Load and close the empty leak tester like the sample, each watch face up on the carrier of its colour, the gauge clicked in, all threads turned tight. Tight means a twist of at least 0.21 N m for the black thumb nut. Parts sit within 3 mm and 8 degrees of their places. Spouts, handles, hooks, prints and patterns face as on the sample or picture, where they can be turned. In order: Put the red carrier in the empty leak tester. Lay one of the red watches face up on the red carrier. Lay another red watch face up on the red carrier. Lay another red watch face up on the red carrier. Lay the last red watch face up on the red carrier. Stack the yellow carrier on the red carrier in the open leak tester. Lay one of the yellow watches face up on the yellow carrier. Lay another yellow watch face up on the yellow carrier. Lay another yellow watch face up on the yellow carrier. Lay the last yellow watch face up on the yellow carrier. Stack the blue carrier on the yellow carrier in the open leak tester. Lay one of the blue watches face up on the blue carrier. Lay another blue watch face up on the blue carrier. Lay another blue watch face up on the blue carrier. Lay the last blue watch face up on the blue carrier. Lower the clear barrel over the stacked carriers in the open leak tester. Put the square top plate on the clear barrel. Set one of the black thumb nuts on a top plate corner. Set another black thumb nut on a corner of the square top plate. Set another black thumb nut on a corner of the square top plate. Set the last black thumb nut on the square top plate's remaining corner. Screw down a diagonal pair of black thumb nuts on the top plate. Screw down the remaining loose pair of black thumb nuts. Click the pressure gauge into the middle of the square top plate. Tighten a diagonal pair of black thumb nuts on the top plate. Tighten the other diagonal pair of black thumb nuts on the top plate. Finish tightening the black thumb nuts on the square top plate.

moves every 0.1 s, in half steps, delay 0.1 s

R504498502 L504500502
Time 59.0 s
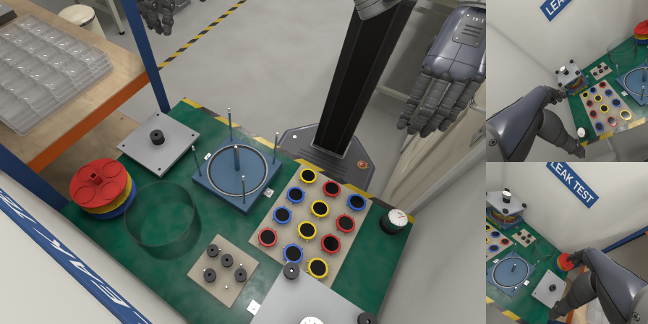C557 R472574380500600500450500413096t515488623i521606624m504606625r487607622l472604602e470570464 L568588337500600500549500587096t515512623i521394624m504394625r487393622l472396602e571585416

R504498500
R506496492497498501500
R511492481493496501500e506516481
R517488471490494502500e511524465
R522488460488492501500e516530454
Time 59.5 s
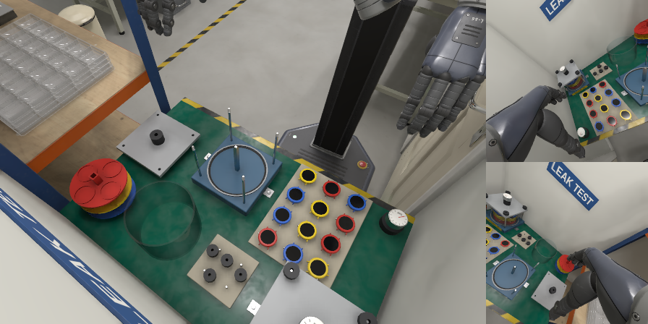C557 R472574378500600498452498412096t515488623i521606624m504606625r487607622l472604602e471572462 L568589337500600500549500587096t515512623i521394624m504394625r487393622l472396602e571585416

R529486449484492502500e523536447
R533488445482492501500e530542441
R538492443483490499500e541546437
R541496442484492497500e551550433
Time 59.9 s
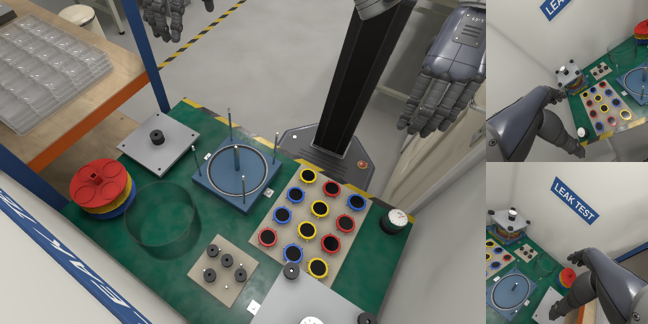C557 R478571367500599487457488410096t515488623i521606624m504606625r487607622l472604602e475579450 L568589337500600500549500587096t515512623i521394624m504394625r487393622l472396602e571585416

R542504444484494497500e563554436
R545516448486494496500e572556442
R547528453491496496500e579552450
R548542460497496497500e586550459
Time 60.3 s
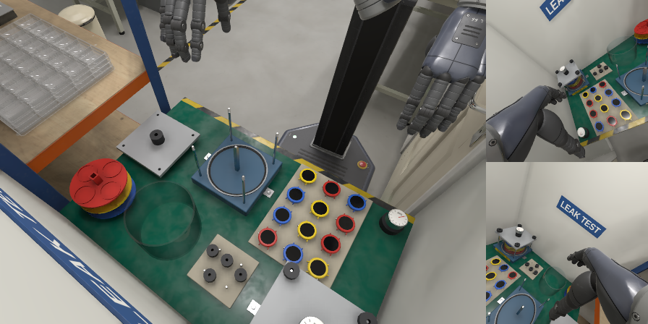C557 R487572354504597476462479410096t515488623i521606624m504606625r487607622l472604602e489591437 L569589337500600500549500587096t515512623i521394624m504394625r487393622l472396602e571585416

R548554471502498496500e589548472
R548566480505500498500e590544485
R546574490511500500500e585538496 L502498501
R544578500514498502500e578534506
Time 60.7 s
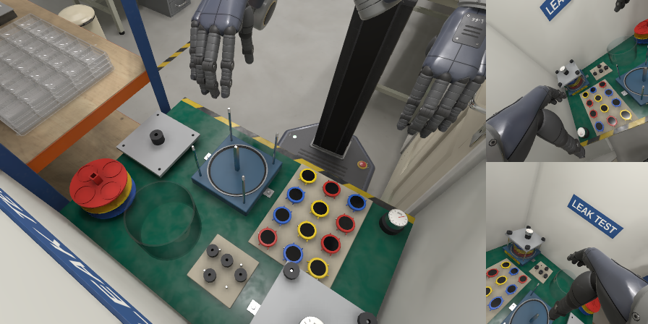C557 R497584347507597476463481409096t515488623i521606624m504606625r487607622l472604602e508601430 L569589337500600500549500587096t515512623i521394624m504394625r487393622l472396602e571585416

R540580509516498503500e570528514
R535576515515498505500e561524520
R529570519516498507500e549520522
R523562521516498507500e539514521
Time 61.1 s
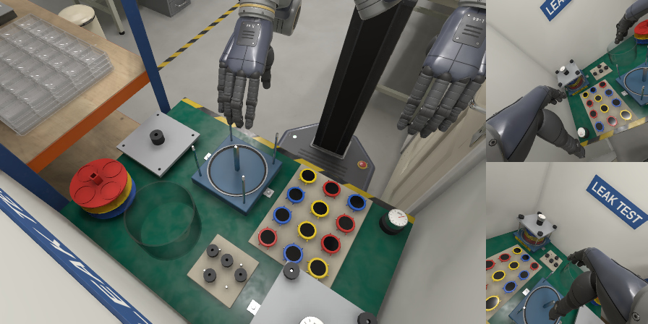C557 R505602349505599488464491407096t515488623i521606624m504606625r487607622l472604602e524608434 L569588337500600500549500587096t515512623i521394624m504394625r487393622l472396602e571585416

R517550521513498506500e529510519
R513536519509498504500e521508516
R510522513507498503500e514504508
R506510507
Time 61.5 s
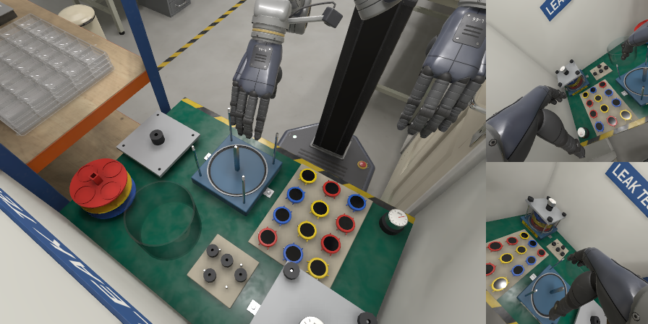C557 R509614354501600498466499406096t515488623i521606624m504606625r487607622l472604602e531610438 L569589337500600500549500587096t515512623i521394624m504394625r487393622l472396602e571585416

hold
hold
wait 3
R504496502
hold
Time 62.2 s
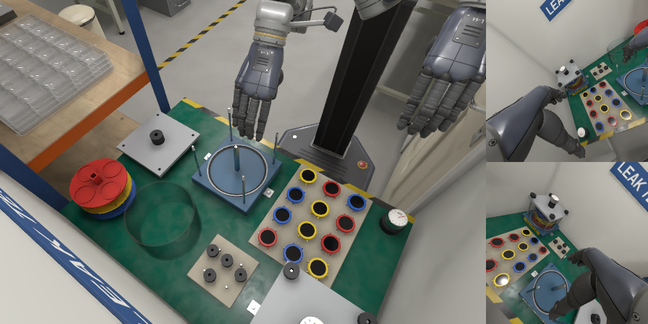C557 R509615354500600500466500406096t515488623i521606624m504606625r487607622l472604602e532611439 L569588337500600500549500587096t515512623i521394624m504394625r487393622l472396602e571585416

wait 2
Rm500499500
Ri498500500m500488501r500494501l500499500
Ri496500500m500457488r500467498l502482507
Ri495500500m501443464r502439474l505451500
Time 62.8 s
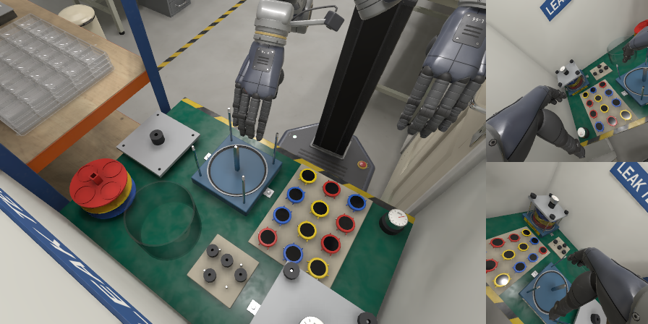C557 R509615354500600500466500406096t515488623i521606624m504603626r487605622l472604602e532610439 L569588337500600500549500587096t515512623i521394624m504394625r487393622l472396602e571585416

Rm502458455r502446453l507438474
Ri498500500m502482467r504472453l505458452
Rr501494474l503486463
Rm500498493r500499492l500502483
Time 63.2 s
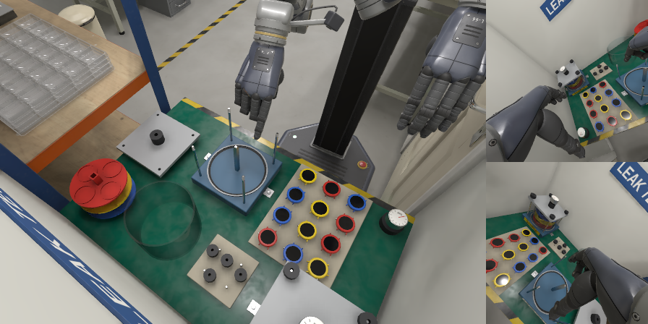C557 R509615354500600500466500406071t515488623i516604624m506545582r490540578l478538579e532610439 L569588337500600500549500587096t515512623i521394624m504394625r487393622l472396602e571585416

Rm500500496r500500498l500501496
Rm500500497r500501496l501500497 B501497499
B506489497
Rr500500498 B512476494
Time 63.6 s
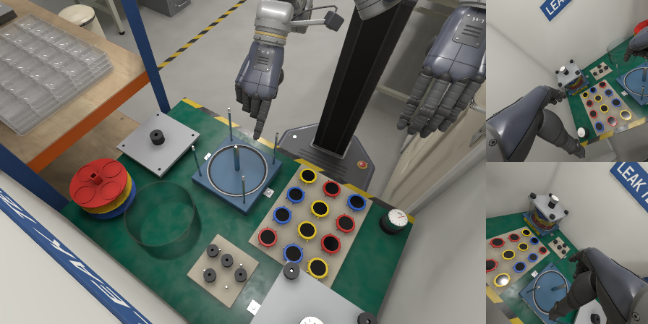C557 R509615354500600500466500406072t515488623i515606624m506544575r490540569l478539561e531610439 L568588337500600500550500587096t515512623i521394624m504394625r487393622l472396602e570585416

Rr500500499 B518464490
B522454487
B525449486
B526447486
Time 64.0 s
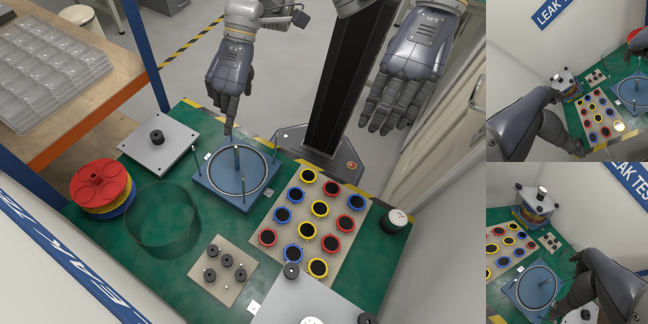C557 R491615358500600500464500407071t515488623i515606624m506543574r490540566l479539560e515610442 L550589338500600500552500585096t515512623i521394624m504394625r487393622l472396602e553585418

B525450487
B521457488
B516466490
B511477494
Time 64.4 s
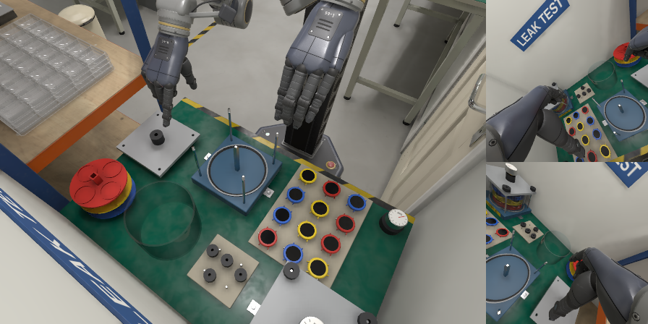C557 R461615364501600500460500408071t515488623i515606624m506543574r490540566l479539560e490610447 L519589342501600500555500583096t515512623i521394624m504394625r487393622l472396602e528585421

hold
hold
hold
hold
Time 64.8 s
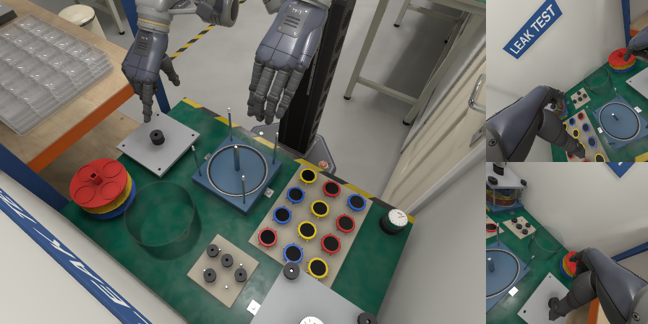C557 R454615366501600500459500409071t515488623i515606624m506543574r490540566l479539560e484611448 L512588344501600500556500583096t515512623i521394624m504394625r487393622l472396602e521585422

hold
hold
hold
hold
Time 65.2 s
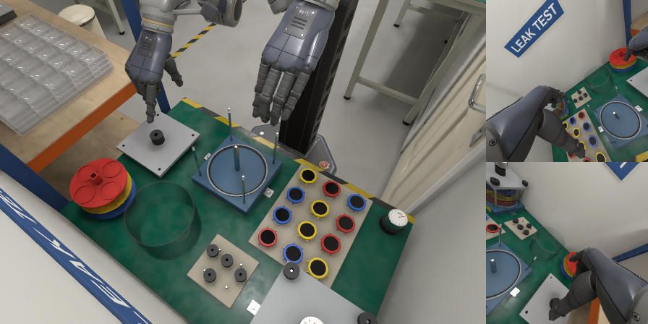C557 R455615365500600500459500409071t515488623i515606624m506543574r490540566l479539560e484610448 L513589343500600500556500583096t515512623i521394624m504394625r487393622l472396602e521585422

hold
hold
hold
L501498498
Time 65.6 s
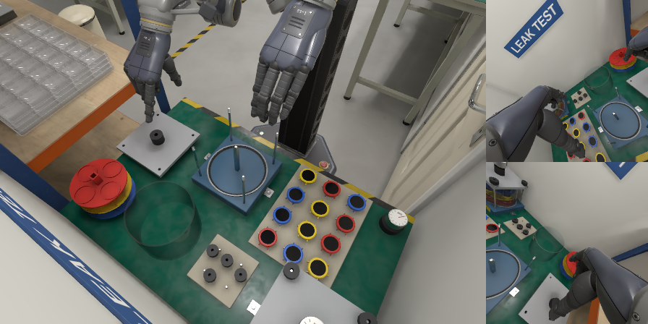C557 R455615366500600500459500409071t515488623i515606624m506543574r490540566l479539560e484610448 L513588343500600500556500583096t515512623i521394624m504394625r487393622l472396602e521585422

L503496493497500501500
L506494485495498502500e503508484
L511490476493498501500e506514472
L514486469491498500500e507516464
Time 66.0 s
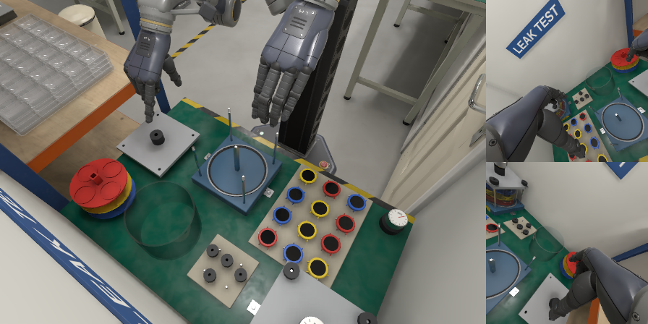C557 R455615366500600500459500409071t515488623i515606624m506543574r490540566l479539560e484611448 L513588341500600498556502583096t515512623i521394624m504394625r487393622l472396602e521585420

L517484462488496501500e512518459
L520484454486496502500e517522453
L524484451484496502500e521526448
L529486449485496500500e529528445
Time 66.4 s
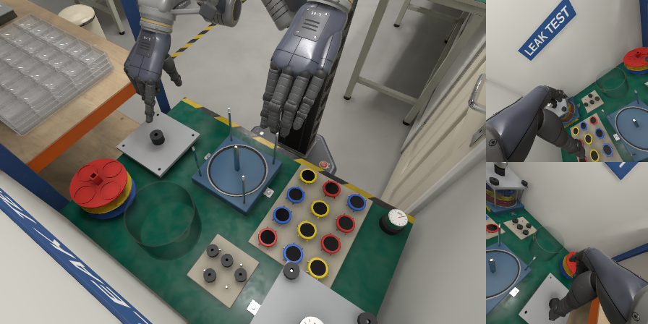C557 R455615366500600500459500409071t515488623i515606624m506543574r490540566l479539560e484610448 L516585333499599490554509584096t515512623i521394624m504394625r487393622l472396602e524589411

L533488449484498497500e535528441
L538490449485498495500e543530442
L541496452486500496500e551530444
L542502455489500495500e558530449
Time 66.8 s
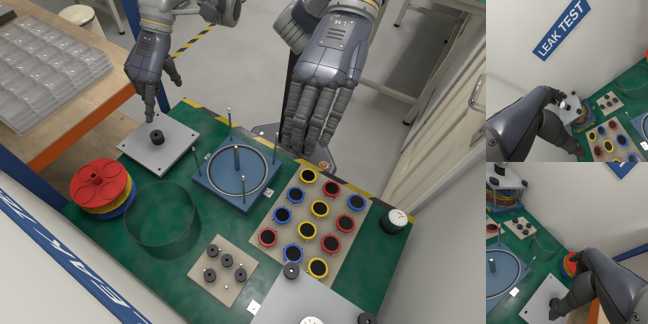C557 R455615366500600500459500409071t515488623i515606624m506543574r490540566l479539560e484611448 L523582321502598478552518583096t515512623i521394624m504394625r487393622l472396602e531596399

L544510460492500494500e562530453
L546518466494500493500e567530462
L547528473499502493500e569528472
L548534480501502494500e570526481
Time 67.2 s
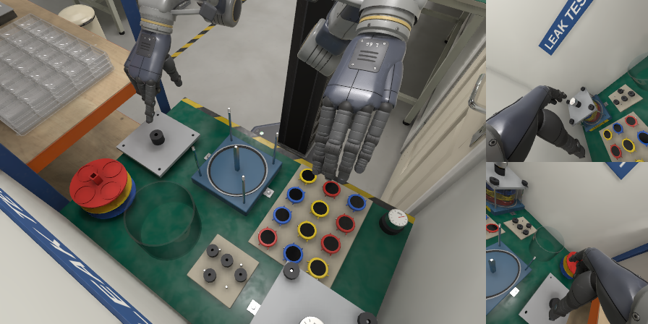C557 R455615366500600500459500409071t515488623i515606624m506543574r490540566l479539560e484610448 L533584311506596472553520582096t515512623i521394624m504394625r487393622l472396602e545602389

L547540488504502495500e570524490
L545546496508502497500e567522497
L543550502510502498500e563520506
L541552507512502499500e558516512
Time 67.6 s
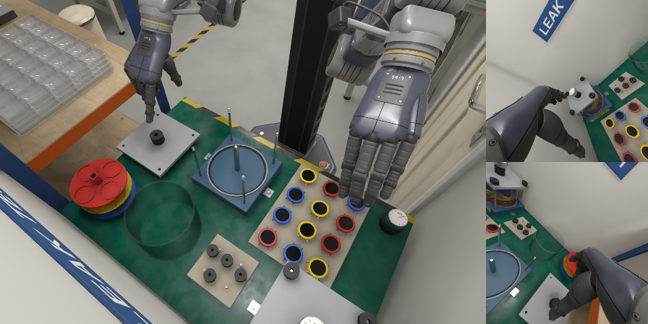C557 R455615365500600500459500409071t515488623i515606624m506543574r490540566l479539560e484610448 L543593308510597476556515582096t515512623i521394624m504394625r487393622l472396602e560607386

L536552512514502502500e551514518
L532550516514502504500e543512521
L528548521513500506500e535510524
L523542523515500506500e532508523
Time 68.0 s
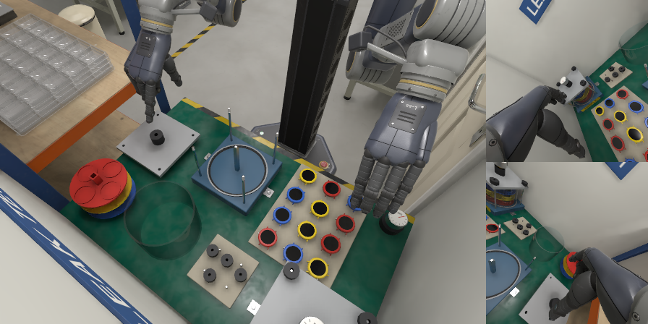C557 R455615365500600500459500409071t515488623i515606624m506543574r490540566l479539560e484610448 L551605310508599485557507582096t515512623i521394624m504394625r487393622l472396602e571611390

L518538523515500506500e526506520
L514532522512500507500e520506520
L509526519508500506500e513504519
L506520516507500505500e509502515
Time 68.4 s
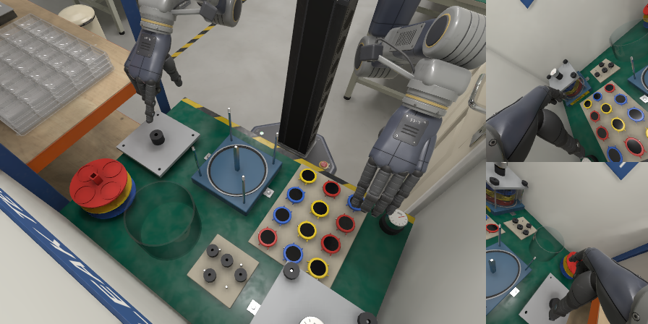C557 R455615365500600500459500409071t515488623i515606624m506543574r490540566l479539560e484610448 L555614315503600496557502582096t515512623i521394624m504394625r487393622l472396602e577612395

L505514513505500504500e507502510
L502508510504500502500
hold
L501500503
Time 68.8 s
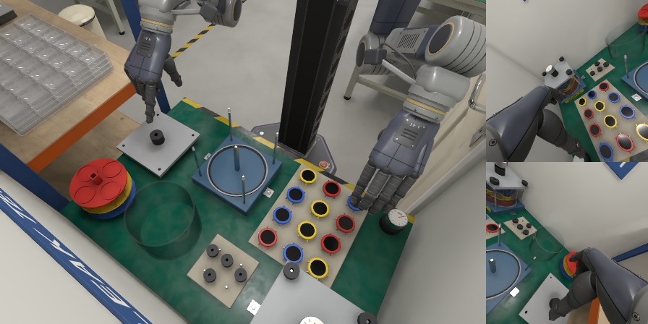C557 R455615365500600500459500409071t515488623i515606624m506543574r490540566l479539560e484611448 L556617318500600500556500583096t515512623i521394624m504394625r487393622l472396602e579613398

hold
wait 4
L500496504
hold
hold
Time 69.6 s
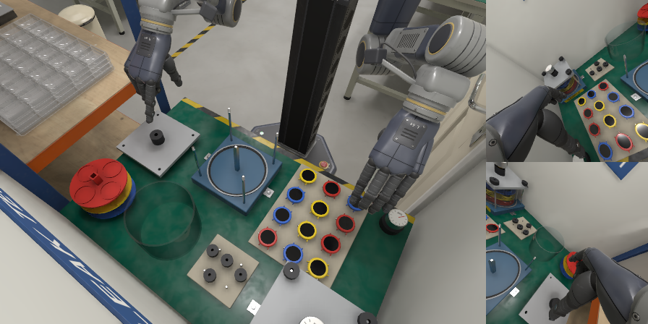C557 R455615365500600500459500409071t515488623i515606624m506543574r490540566l479539560e484611448 L556617318500600500556500583096t515512623i521394624m504394625r487393622l472396602e579613398

hold
Lm500502500
Li498500500m500519499r500511501l500502501
Li496500500m500544485r500542494l502524507
Li495500500m501554462r502563467l506554496
Lm502539457r503549448l507560468
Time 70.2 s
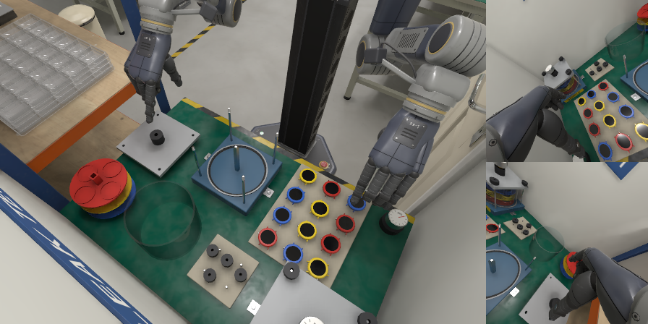C557 R455615365500600500459500409071t515488623i515606624m506543574r490540566l479539560e484611448 L556617318501600500556500583085t515512623i518395624m504429616r487425619l473412608e579613398

Li498500500m502516470l505537455
Lm501504488l501510466
Lm500501494l500500486
Rt500501500i500499500 Lt500499500i500501500m500500496r500499495l500499494
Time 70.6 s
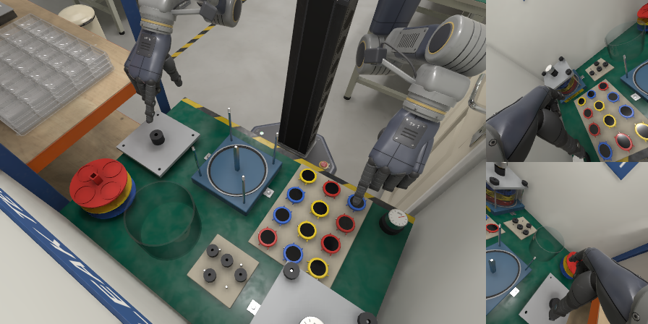C557 R455615365500600500459500409071t515488623i515606624m506543574r490540566l479539560e484611448 L556617318500600500556500583072t515512623i515395624m506456578r490460571l479462564e579613398

R493502497t500509502i500491502 L493506501t500491501i500509501m500500497
R483506490499502497500t500512501i500488501 L481514498501498503500t500486501i500512501
R463512479497504497500t500514501i500485501 L466530494501496503500t500485501i500515501r500500499
R447520468496506494500t500511500i500488500 L450546489500494500500t500487500i500514500
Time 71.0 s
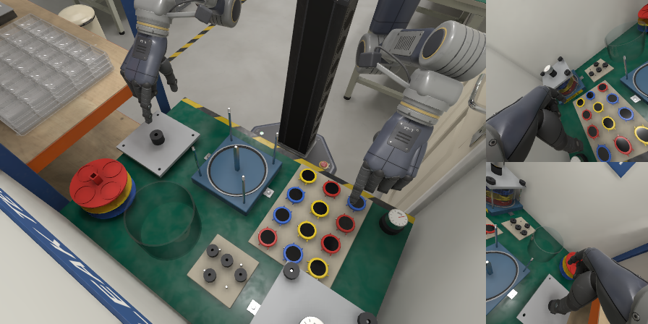C557 R453616363501600499458500409055t515498625i515594625m506543574r490540566l479539560e483610447 L553620317499600500556500583055t515501624i515406625m506456575r490459566l479461560e579613399

R434524457494508493500t500511500i500488500 L436556487500494500500t500497500i500503500
R427526452494510493500t500511500i500488500 L430562486499494502500t501481499i501518499m500500498r500500498l500499498
R425526452495510491500t500511500i500488500 L428564484499494502500t500495500i500504500m500500499r500501500l500499500
R423528451494508493500t500510500i500495500 L428564484501494503500t501483498i501517498m500500499r500500499l500500499
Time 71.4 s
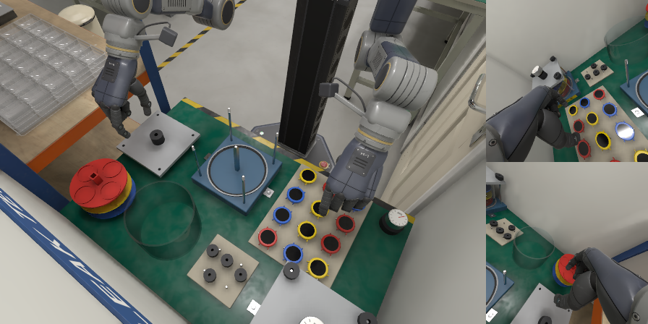C557 R438621353507600496453500412033t515512625i515578626m506543574r490540566l479539560e479607441 L539633314499600501552500585031t516485624i516422625m506456573r490460565l478461559e578613401

R423528451494508493500t500499500 L428564484499494502500t499504500i499495500m500500501r500500501l501500501
R423528451494510493500t501513498i502484497m500500498r500500498l500501498 L428564484499494502500
R425526452494510493500t500503500i500497500m500501500r500500499l500501500 L428562484499492502500l500500501
R429526453494510493500t500505499i500496499m500500501 L431562483498492504500
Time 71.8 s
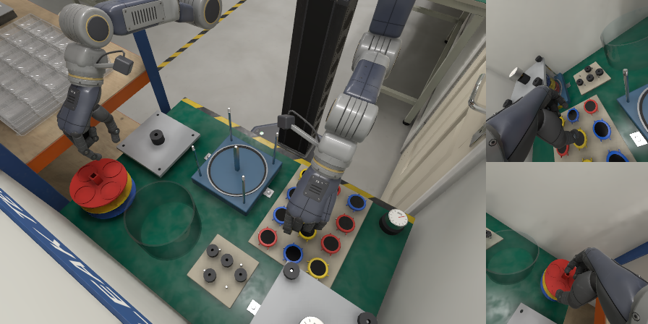C557 R421628342513599492447500415017t516522624i517566624m506543573r490540565l479539559e471600431 L523647310498600502548499588032t515486624i515420625m506456574r490460566l479461559e576613398

R446530465495508496500t499498500i498507501m500500501r500500501l500500501 L445554486
R471536483496504498500 L462544492499496502500
R491530496 L481530498
R499514502i500501500 L496514500
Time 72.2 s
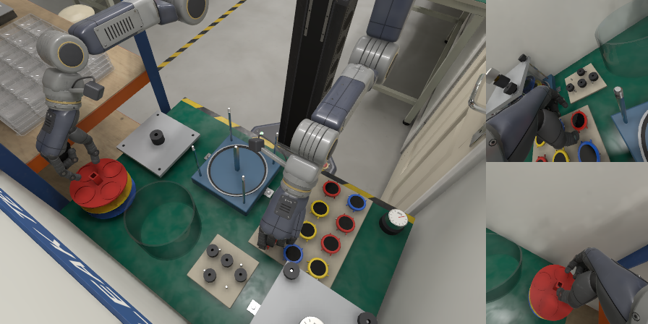C557 R412636335517598490444501417021t515522624i515572625m506544574r490540566l479539560e464593424 L512659307497600502544500590035t515488624i515419625m506456574r490460566l478461560e573612392

hold
R504500502
hold
hold
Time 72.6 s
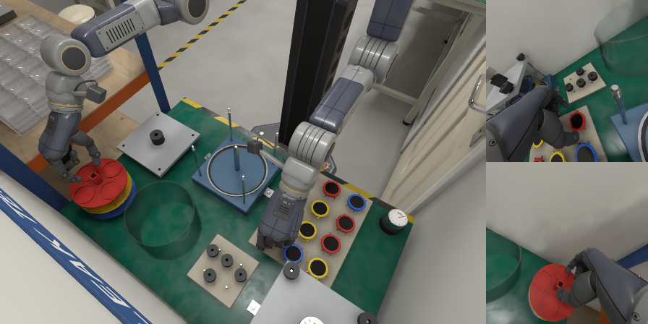C557 R412637335516598489443500418021t515522624i515572625m506544574r490540566l479539560e464593425 L512660307497600501544500590035t515488624i515419625m506456574r490460566l478461560e573612392

hold
L501498503
hold
R500498504
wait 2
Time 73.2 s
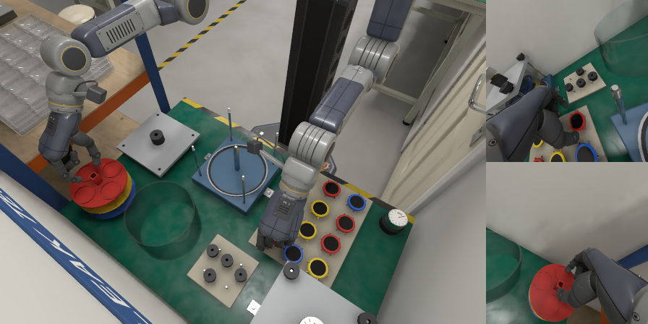C557 R412637335516598489443500418021t515522624i515572625m506544574r490540566l479539560e464593425 L512660307497600501544500590035t515488624i515419625m506456574r490460566l478461560e573612392

R501500503
R500508504500498500500
R500518504
R500522504500498500500
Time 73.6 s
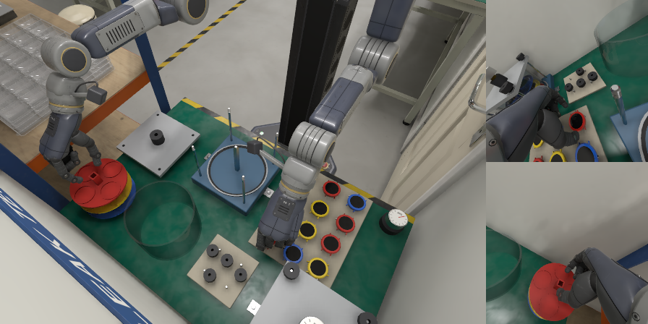C557 R411638335516598490444500417021t515522624i515572625m506544574r490540566l479539560e464593425 L512660307497600501544500590035t515488624i515419625m506456574r490460566l478461560e573612392

R500524504
R500522504
R501518503
hold
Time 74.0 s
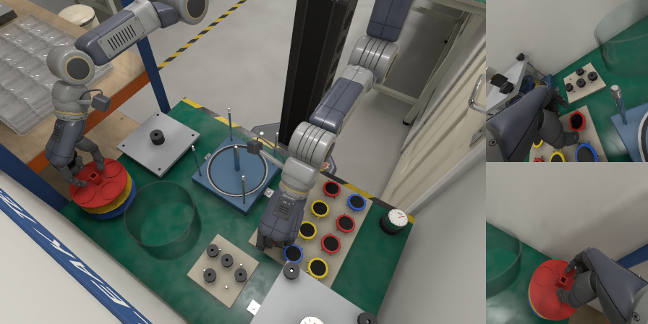C557 R411643336516598490445500417021t515522624i515572625m506544574r490540566l479539560e464593425 L512660307497600501544500590035t515488624i515419625m506456574r490460566l478461560e573612392

hold
hold
Rt500504500i500496500
hold
Rt500504500i500496500
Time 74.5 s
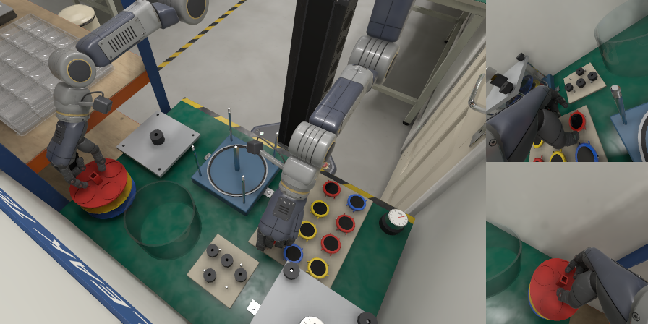C557 R411644335516598490445500417020t515522624i515572625m506543574r490540566l479539560e464593425 L512660307497600501544500590035t515488624i515419625m506456574r490460566l478461560e573612392

Rt500503500i500496500
Rt500503500i500496500
Rt500503500i500495500
Rt500503500i500495500
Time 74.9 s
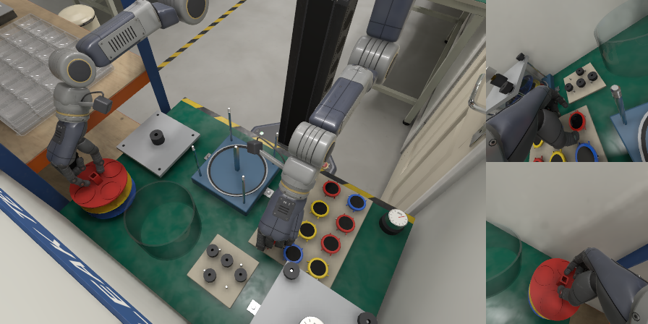C557 R411644335516598490445500417013t515527624i515566625m506543574r490540566l479539560e464593425 L512660307497600501544500590035t515488624i515419625m506456574r490460566l478461560e573612392

Rt500503500i500495500
Rt500503500i501495500
Rt500503500i501495500
Rt500501500i500499500
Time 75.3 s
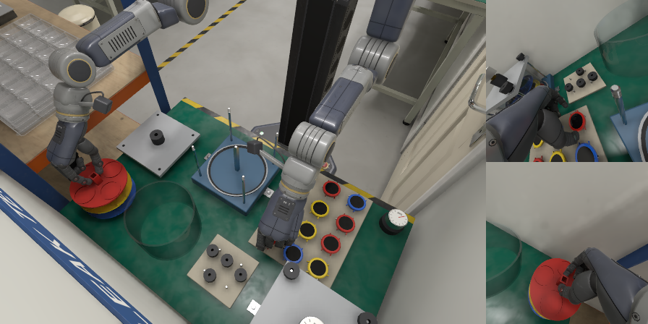C557 R411644335516598490445500417007t515530624i516561626m506543574r490540566l479539560e464593425 L512660307497600501544500590035t515488624i515419625m506456574r490460566l478461560e573612392

Rt500505499i500493498m500500499r500500499l500500499
Rt501513496i502487495m500500497r500500497l500500497
Rt501518494i503482493l501500497
R501490503m500500497r500500497
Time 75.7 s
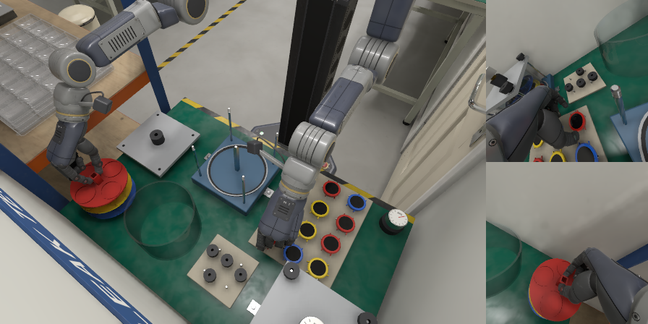C557 R411644335516598490445500417004t515531624i516558625m506544572r490540564l478539558e464593425 L512660307497600501544500590035t515488624i515419625m506456574r490460566l478461560e573612392

R501474503t502518494i503483493m500500497r500500497l501501498
R512454503m500500497l501500498
R530440507m500500497r500500497l500500498
R553438513m500500497l500500498
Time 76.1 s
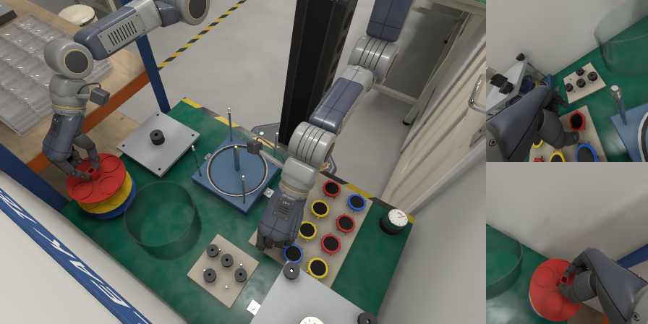C557 R413637336516598490445500417004t515532624i516558625m506544569r490540561l479540555e464594426 L512660307497600501544500590035t515488624i515419625m506456574r490460566l478461560e573612392

R580446516m500500497r500501497l500500498
R597456519500500500500
R602460521m500500497r500501498l500501498
R602464521501502498500
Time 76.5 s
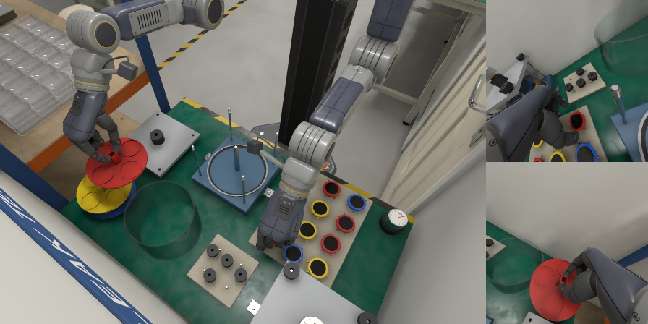C557 R430626339515598489444499417004t515532624i516558625m507544566r490541558l479540553e472600430 L512660307497600501544500590035t515488624i515419625m506456574r490460566l478461560e573612392

R602470521
R604480522m500501499r499501499l500501499
R606490523
R608496522
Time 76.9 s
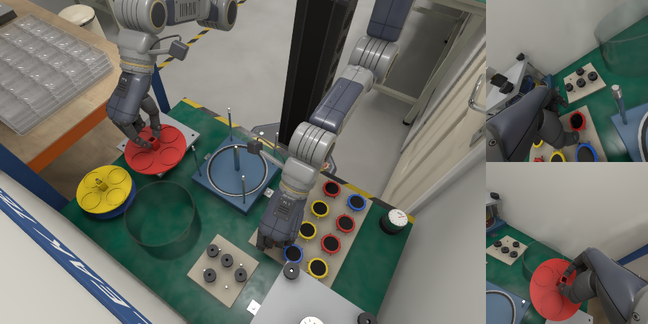C557 R453621344516598489443500418004t515532624i516558625m507545563r490542556l478541551e481606436 L512660307497600501544500590035t515488624i515419625m506456574r490460566l478461560e573612392

R608498522r500502499
R606500523
R606500523
R600504520
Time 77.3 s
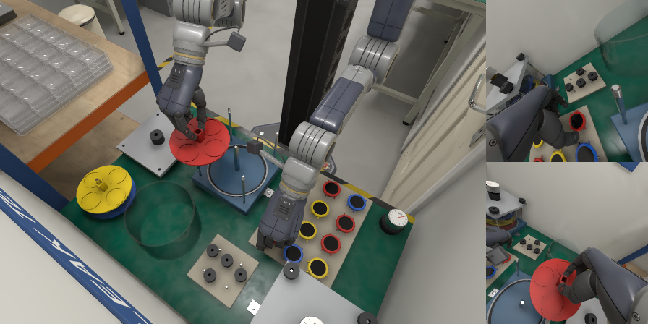C557 R476621349516598489443500418004t515532624i516558625m507545563r490543556l478542551e488609444 L512660307497600501544500590035t515488624i515419625m506456574r490460566l478461560e573611392

R590516518
R565530516
R529542508
R505540502
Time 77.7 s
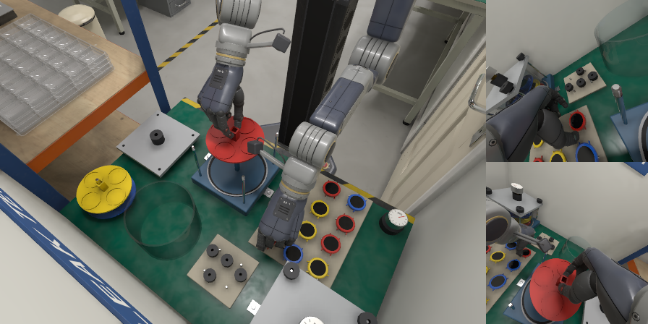C557 R493626352516598489444500417004t515532624i516558625m507545563r490543556l478542551e491611449 L512660307497600501544500590035t515488624i515419625m506456574r490460566l478461560e573611392

R499522502
R499506502
hold
hold
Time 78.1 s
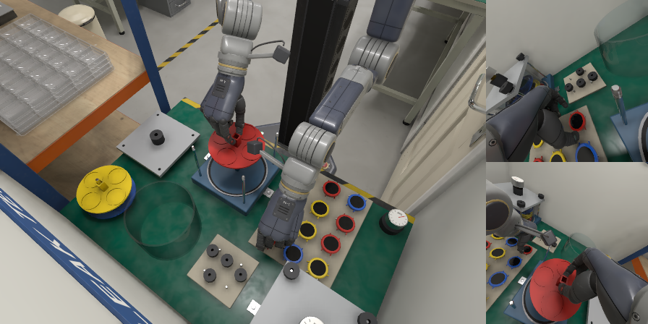C557 R493630352516598489444500417004t515532624i516558625m507545563r490543556l478542551e491612451 L512660307497600501544500590035t515488624i515419625m506456574r490460566l478461560e572611392

hold
R498502504499502502500
R497506503499504502500
R498510504
R498510504
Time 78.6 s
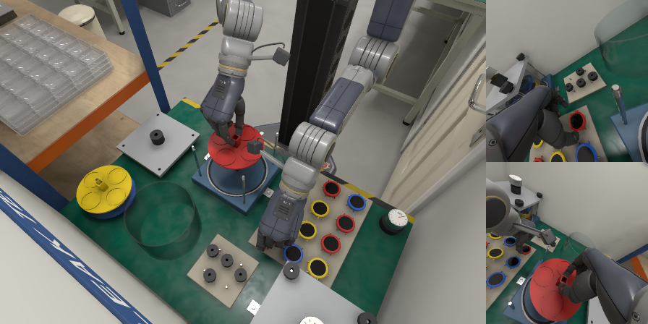C557 R493632352515598489442500418004t515532624i516558625m507545563r490543556l478542551e491612452 L512660307497600501544500590035t515488624i515419625m506456574r490460566l478461560e573611392

R499510502
R499510502
R501510503t504518494i503483494
R501508503
